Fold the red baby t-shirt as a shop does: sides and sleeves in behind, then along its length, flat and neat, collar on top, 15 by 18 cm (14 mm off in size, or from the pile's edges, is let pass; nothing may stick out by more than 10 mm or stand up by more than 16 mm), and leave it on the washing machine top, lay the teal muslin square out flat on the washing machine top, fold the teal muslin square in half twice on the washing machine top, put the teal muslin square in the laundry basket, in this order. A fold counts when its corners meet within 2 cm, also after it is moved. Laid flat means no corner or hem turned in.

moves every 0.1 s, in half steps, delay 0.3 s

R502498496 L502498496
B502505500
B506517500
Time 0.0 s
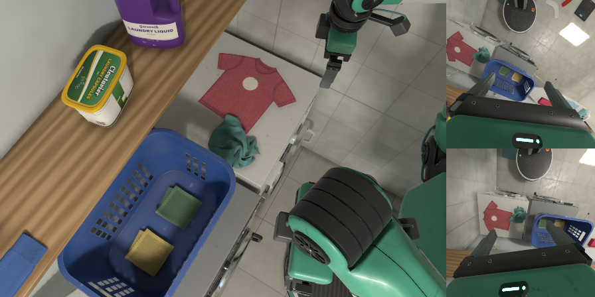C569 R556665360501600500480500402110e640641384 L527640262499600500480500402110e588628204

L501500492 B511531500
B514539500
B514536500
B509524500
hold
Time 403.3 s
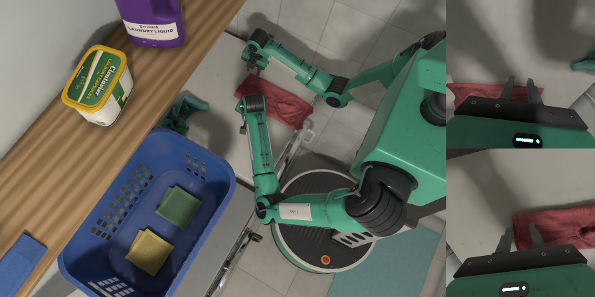C569 R528837468498600502586503449037e609802421 L522834415497597523415485551029e539798311

R500502498 L492502553498498496500
R502504498500500500497 L494502552498500496497
R502504498 L494504548497500494500
R502504498500500498500 L492504546497500494500
R500504498 L493504542498500496500
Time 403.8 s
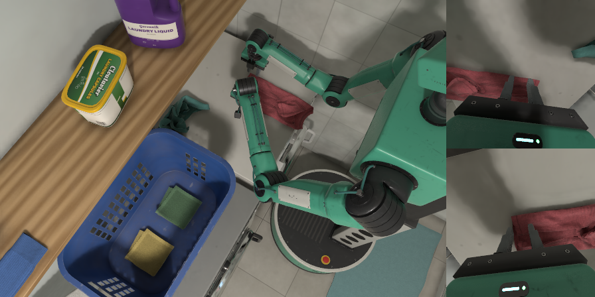C569 R528838468499600501586502449030e608802421 L519835430502598520414491551025e539791328

R500504498498500498497 L495506538498500496500
R502506498 L497510532498500496500
R502508498 L498514530498500498500
R502510498 L498520526496500498500
R500510498 L498524522
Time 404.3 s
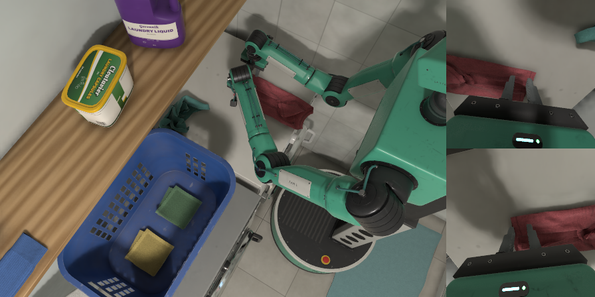C569 R528840468500600500586500449027e608801422 L517838441507598517414497551026e540783341

R500510498 L500524518498500500500
R502508496 L501520514498500500500
R502504496 L499510508
hold
hold
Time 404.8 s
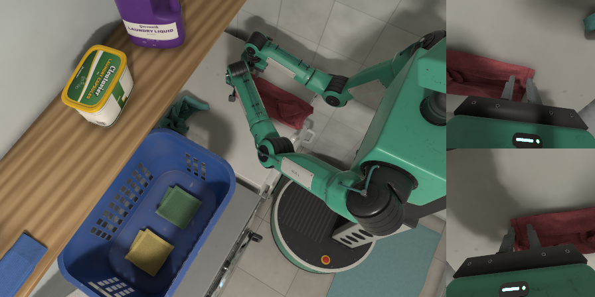C569 R528844468500600500586500449027e608802422 L517844448509599514414500551026e542777352

hold
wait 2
R500496496 L500496496
hold
hold
R500498496
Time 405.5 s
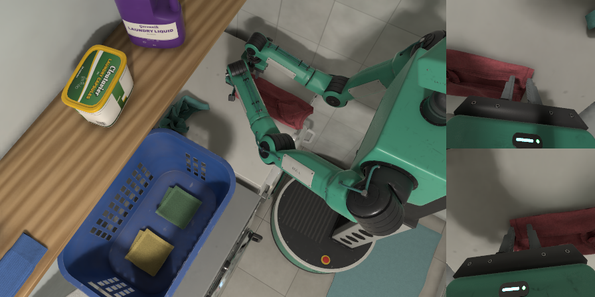C569 R528844468500600500586500449027e608802421 L517845448508599514414500551026e542776352

hold
hold
R500504498 L500504496
R502510498 L502510494
R502516498 L502516494
R502518496 L502518496
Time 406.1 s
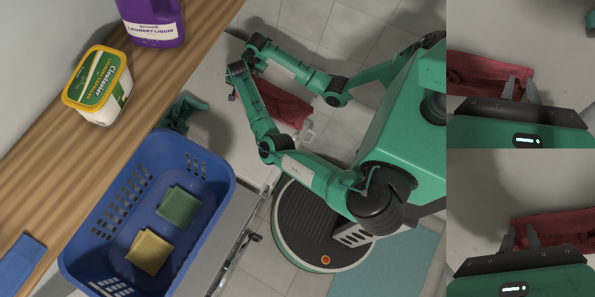C569 R528844468500600500586500449027e608802421 L517845448508599514414500551026e542776352

R502516496 L502516496
R502512496502502502500 L502512496502500498500
R502506498502502502497 L502506496
L502500496
hold
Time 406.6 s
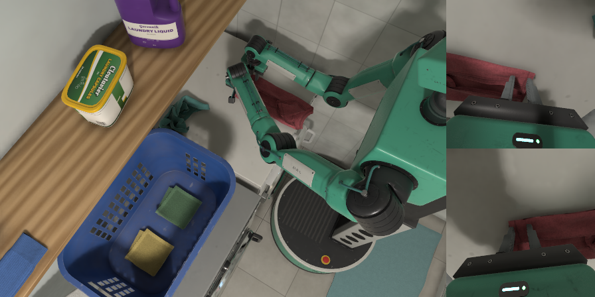C569 R528849468500600500586500449027e609802421 L517850447509598515414500551026e544776353

hold
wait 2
R500500496500500500503
R500502496 L502500496
R500502498500500500497 L502502498
R502502498 L502504498
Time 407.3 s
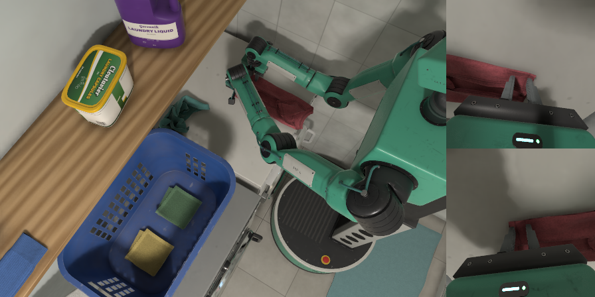C569 R529850468499600500586501448027e610803421 L517850447509598515414500551026e544776353

R502504498 L502502498
L502502496
L500502496
L500502498
R502504498500500500503 L500502498
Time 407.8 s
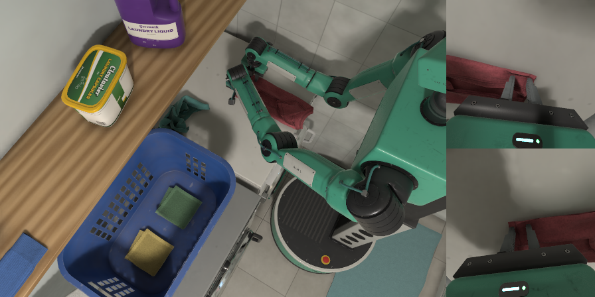C569 R528850468499600500586501448024e610802421 L517851448509598515414500551025e544776354

hold
hold
R502504498500500498497
hold
hold
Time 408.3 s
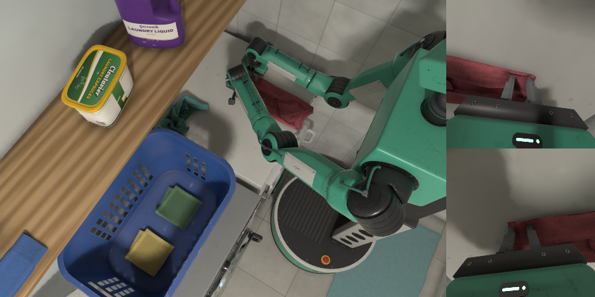C569 R528850468499600500586501448027e610802421 L517851448509598515414500551026e544775354

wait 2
R502504496500500500497 L502502496500500502496
hold
L500502496
hold
R502504496500500498496 L502502496500500500496
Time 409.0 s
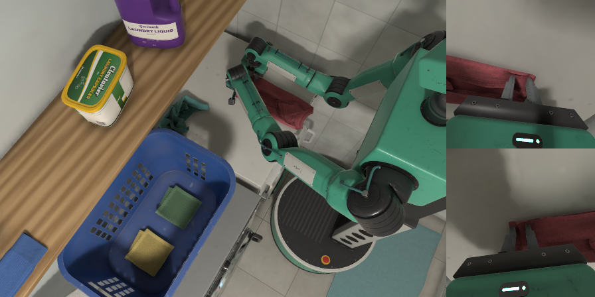C569 R528850468499600501586501448021e610803421 L517851448509598515414500551022e544776354

R504504496
R506504495500498500495 L504504494500500500495
L506502495
R506504495498500500497 L507502493500500500497
R506504495 L507504493
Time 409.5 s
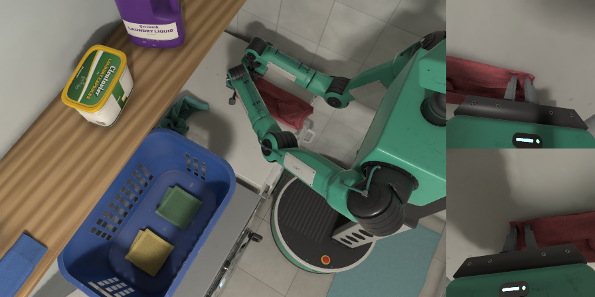C569 R529850468499600501586501449013e610803421 L517852448509598515414500551013e544776354

R506504495500500498495 L505504492500500500495
R507504493500500498495 L505504492500500500495
R506504495 L505504492
R506504495 L507502493
R506504495
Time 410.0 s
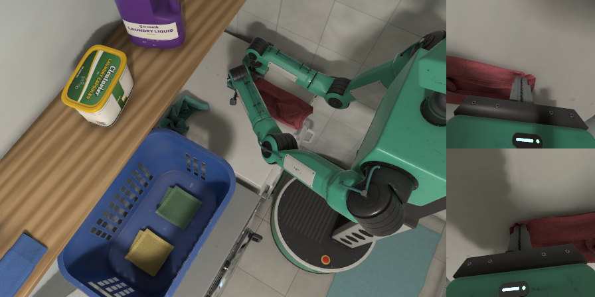C569 R530850467499600500586501449002e611803420 L519852447509598515414500551003e544777352

L504504496
hold
hold
hold
hold
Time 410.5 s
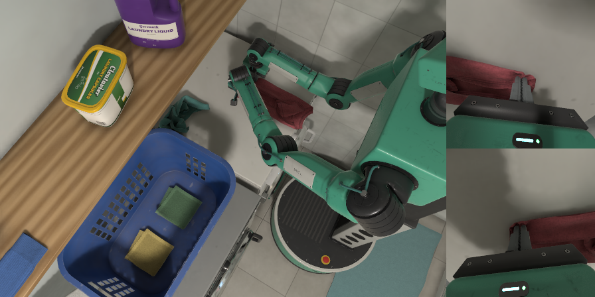C569 R530850467499600500586501449002e611804420 L519852447509598515414500551003e545778352

R504494496502500502500 L504494494502498500500
R506486495502500504500 L507486493502498504500
R509476493504500504500 L509476491503500506500
R511470491505498506500 L511468491505500506500
R511468489505498508500 L511466491505500508500
R513468489505500510500 L513468489505500510500
R513468489505500510500 L515468489507500511500
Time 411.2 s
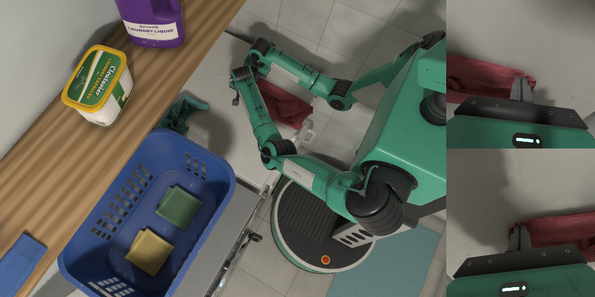C569 R532846466496600503586505449002e615805418 L521847446505598518414495551003e544783346

R513472489507500509500 L515472487507500509500
R513476489505500508500 L513476489505500508500
R511480491503500506500 L511480491503500506500
R506488495504500504500 L508488495502500504500
hold
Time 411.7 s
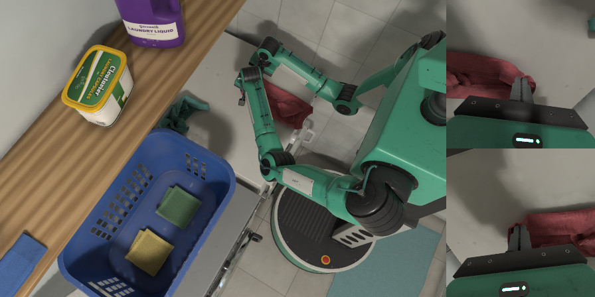C569 R535839464488599507585514450002e621808414 L524841444497597523415486550003e544788339

R502498498500500500500
hold
hold
hold
R506492495502500504500 L506490495502500502500
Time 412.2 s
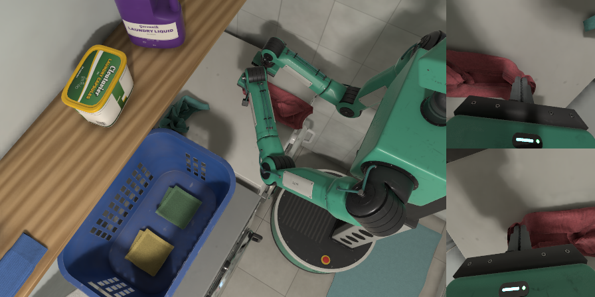C569 R536838463485599509585517450002e622809414 L525839443494597523415483550003e544789338

R511484491503500506500 L511482491505500506500
R517478487505500508500 L517478487505502508500
R517476485507500509500 L519476484505502510500
R519474484507500511500e524508476 L521474484507500511500
R521472484507500513500 L521472484507500513500
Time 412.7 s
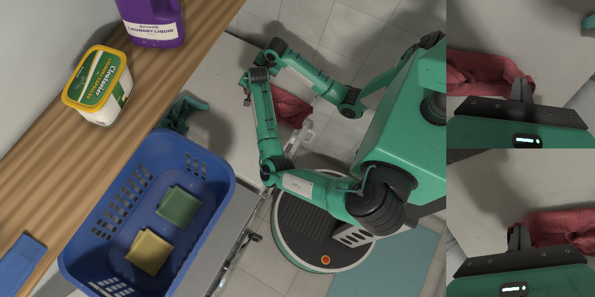C569 R538835462481598511584521450002e626810412 L527836442491596526416479550003e544791335

R524470482507500513500 L525470484507500513500
R526470482509500513500 L528470482509500513500
R526468480509500513500 L528470480509500515500
R528468480509500515500 L528470480509500515500
R526468480509500515500 L528468482509500513500
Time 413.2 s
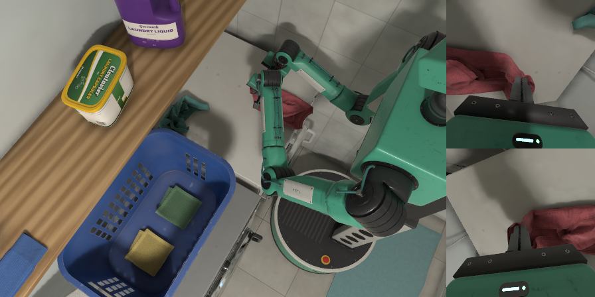C569 R545827458470594518580535452002e634813406 L533828437479592533419465548003e545795328

R528472480509500513500 L528470480507500513500
R526474480509500513500 L528474480507500515500
R526478480507500513500e539502471 L528478480507500515500
R526482482507498513500e541502469 L526480482509500513500
R526486482509498513500 L526484482509500513500
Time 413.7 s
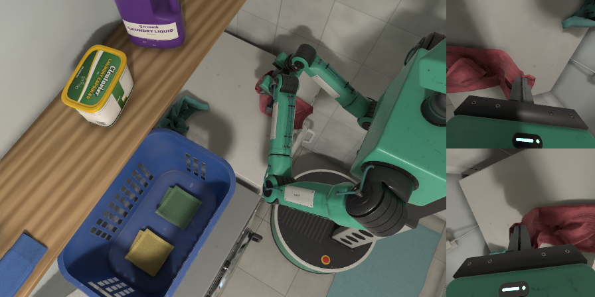C569 R551820453460588525576547455002e646814399 L540822433469587539424453545003e546798322

R524488482507500513500 L523490484507500513500
R519490486505500510500 L519492486505500510500
R511494491503500506500 L511494491
hold
R500500498
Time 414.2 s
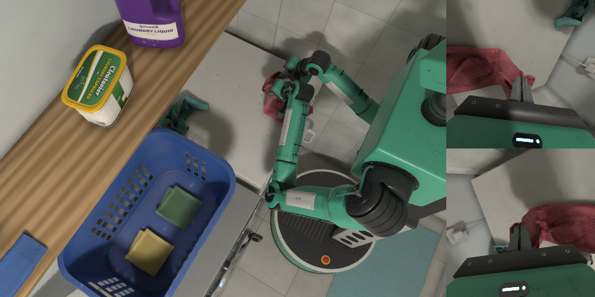C569 R557817449450581529570558458002e657814392 L546818429460580545430442541003e548801317

hold
hold
hold
R504490496502500502500 L506492497502500502500
R506482495504500504500 L508484495503500506500
R511478491503500506500 L511482493505500508500
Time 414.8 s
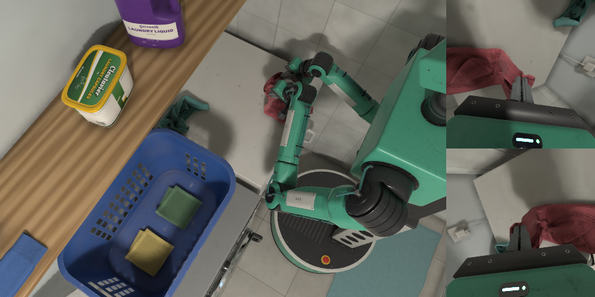C569 R558817449449581530569559459002e658814392 L546818429459580545430441541003e548801317

R513480489505500508500 L513484489505500508500
R517488487505500508500 L519490488505500508500
R521494486505500508500 L521494486505500508500
R524500482505500510500 L523498484505500510500
R526500482507500511500 L525500484505500510500
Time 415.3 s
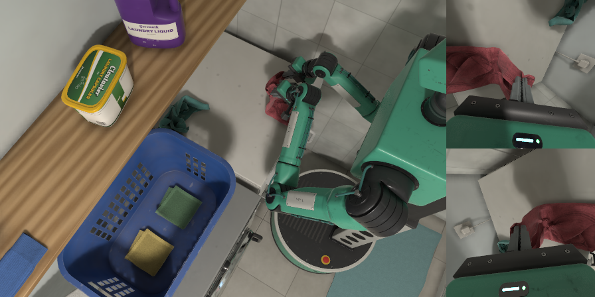C569 R560813447445577533566564461002e663813389 L549815427454575548434435539003e549802316

R526504482507500509500e547486468 L525504484505500510500
R523508484505500508500e543486469 L523508484505500508500
R519512486505500508500e540486473 L519510486505502508500
R517514485503500508500e540486479 L515514487505500506500
R515514487503500506500e534486483 L515514489503500506500
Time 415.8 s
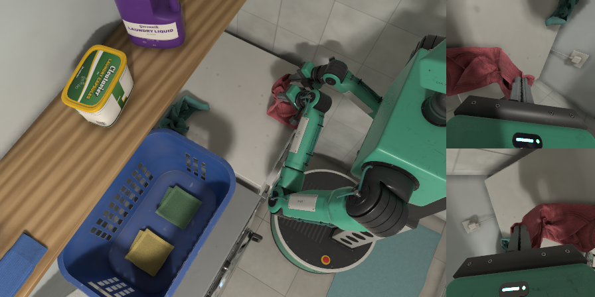C569 R566814444439570537561571464002e676810382 L555815424448569551440429536003e551804312

R513512491504500504500e527488486 L513512491
R506506495e515492493 L508506495502500502500
R502502496e504498498
hold
hold
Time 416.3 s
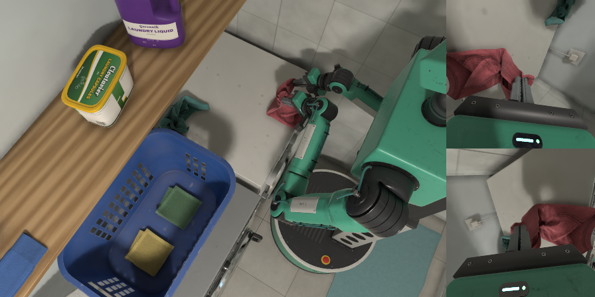C569 R570817442436566539556575466002e684807378 L558819421445565553444425534003e553805309

hold
hold
R508498495502498502500 L506498495502500502500
R513498491502498504500 L513500489502500504500
R517500487501500506500 L517500485502500504500
